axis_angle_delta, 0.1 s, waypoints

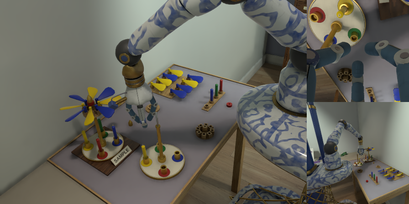R 408 352 163, -3 -4 -100, 78 -62 0, 24, tips 0 -20 146, 17 10 146, -17 10 146. Base. Camera -175 790 761, 62 -52 -59, -69 -71 -10

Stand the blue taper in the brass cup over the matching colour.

position: 2.4 -8.7 -0.7; rotation: 0.02 0.09 1.00 5.8; gripper: 2.3; thumb: 0.0 0.0 0.0; index: 0.0 0.0 0.0; middle: 0.0 0.0 0.0
base: 0.0 0.0 0.0
